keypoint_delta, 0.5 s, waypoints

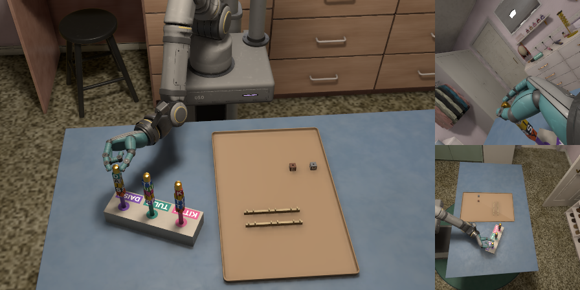R -220 832 749, -1 3 -100, -100 -1 1, 7, tips 13 26 105, 13 54 106, 6 36 54. Base. Camera 1852, 0 71 70, 100 0 0

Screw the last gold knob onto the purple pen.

R399501455686506619702506569t500497500i500503500m500500507 B500501500
